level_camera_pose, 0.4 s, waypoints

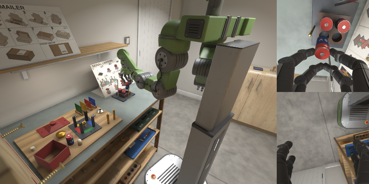R 605 546 1136, 0 100 0, -76 0 -65, 126, tips 18 -74 147, 18 74 147, -18 74 147, -18 -74 147. L -71 502 1109, 13 97 22, -86 1 50, 27, tips 19 20 146, 18 -23 146, -18 -4 146, -18 7 146. Base. Camera 635, 1 48 88, 100 -3 0
R651637534500600500424500435126t500500500i500500500m500500500r500500500 L482626527513597522414501550027t500500500i500500500m500500500r500500500 B500500500

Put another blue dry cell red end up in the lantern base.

R651636534500600500424500435126 L482629527513597523414500551012t500485494i499523491m500523487r500479488
